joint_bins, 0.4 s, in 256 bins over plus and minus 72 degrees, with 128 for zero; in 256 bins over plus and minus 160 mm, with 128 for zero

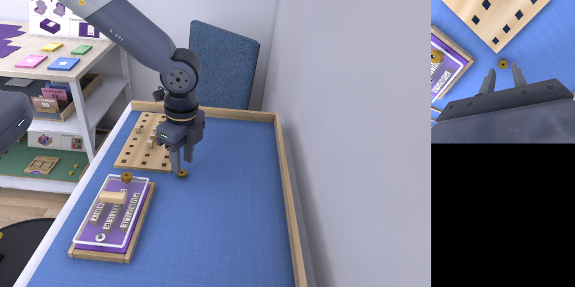R joints -2 57 72 0 51 30, 591 22 59, 0 0 -100, 46 89 0, 36. Torso joints 538. Base. Camera 689 -509 518, -4 80 -60, 100 8 5

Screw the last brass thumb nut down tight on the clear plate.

128 133 128 128 124 128 83 128 128 128 128
